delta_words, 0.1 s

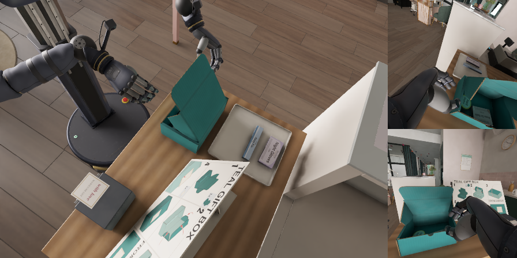R -85 600 434, 74 67 0, 39 -44 -81, 24, tips 15 28 124, 21 66 125, 4 67 125, -12 67 122, -27 69 109. L 99 645 572, -10 58 -81, -98 -20 -2, 34, tips 15 -23 125, 21 -71 126, 4 -71 125, -13 -72 121, -27 -74 110. Base. Camera 1632, 7 89 45, 100 -8 0

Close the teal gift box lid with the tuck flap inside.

R right 3 up 23 away 19 tipnear 6 ccw 3 tipleft 2 close 1t500501500i500499499m500500500r500500500l500500500 L right 16 up 4 near 7 tipnear 1 cw 4 tipleft 8 open 5t500503500i500498500m500497500r500497500l500497500 B500500500
